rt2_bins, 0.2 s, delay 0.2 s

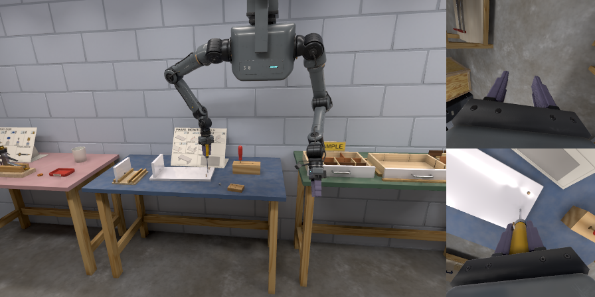R -104 -373 161, 1 0 -100, -67 74 -1, 27. L 317 283 132, 50 4 -86, -86 -9 -50, 50. Base. Camera 1477 96 748, -92 -21 -32, -21 98 -4

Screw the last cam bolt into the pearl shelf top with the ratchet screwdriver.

0 129 129 128 127 128 55 255 128 128 128 128 128 128 119 128 128 128
